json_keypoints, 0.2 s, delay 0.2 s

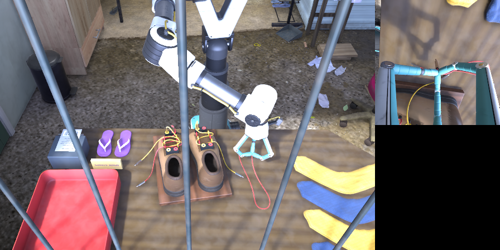R 566 20 849, 0 0 -100, 94 -34 0, 0, tips 0 -4 166, 6 3 167, -5 3 167. Base. Camera 1298 -304 1835, -69 8 -72, 14 99 -2
{"arm": {"points": [565.5, 20.3, 969.5, 556.1, 23.4, 849.4, 574.9, 16.6, 849.5], "thumb": [0.0, -3.8, 166.3], "index": [6.2, 3.2, 167.5], "middle": [-4.7, 2.6, 167.4]}, "base": [0.0, 0.0, 0.000]}

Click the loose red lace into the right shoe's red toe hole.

{"arm": {"points": [545.3, 24.2, 1047.8, 532.2, 15.2, 926.7, 575.6, 1.4, 931.7], "thumb": [0.0, 14.8, 153.2], "index": [-18.7, -11.1, 148.4], "middle": [19.6, -10.7, 148.5]}, "base": [-0.1, 0.0, 0.000]}
